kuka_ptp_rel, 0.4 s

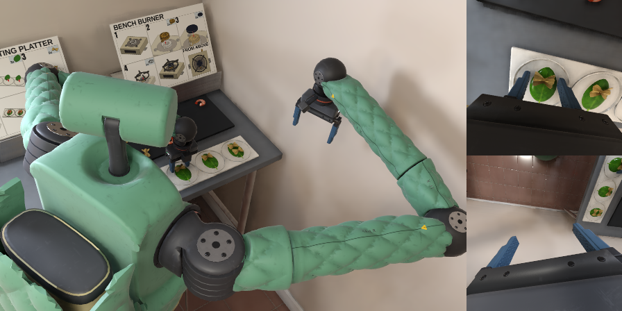R joints 93 48 -78 116 -83 102 -111, 679 -177 414, 0 0 -100, 0 100 0, 110. L joints 60 57 -87 124 60 -85 -41, 580 253 29, 3 10 -99, 94 -35 0, 55. Torso joints 807. Base. Camera -382 -510 1365, 61 34 -71, 57 -81 10

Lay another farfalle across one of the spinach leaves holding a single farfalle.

L: PTP_REL {A1 0.75, A2 0.95, A3 1.05, A4 1.01, A5 1.56, A6 -1.10, A7 0.98}
